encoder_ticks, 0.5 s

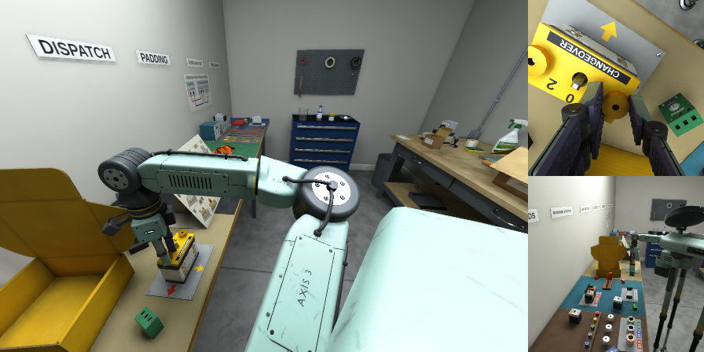R joints 83 112 -75 117 116 -93 152, 604 -129 120, 0 0 -100, -91 41 0, 23. Torso joints 621. Base. Camera 215 -68 525, 57 -65 -50, -75 -66 0
2989,3322,1198,3377,3373,989,3778,23,621,0,0,2048

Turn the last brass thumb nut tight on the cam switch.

2969,3263,1232,3377,3337,931,3480,39,621,0,0,2048
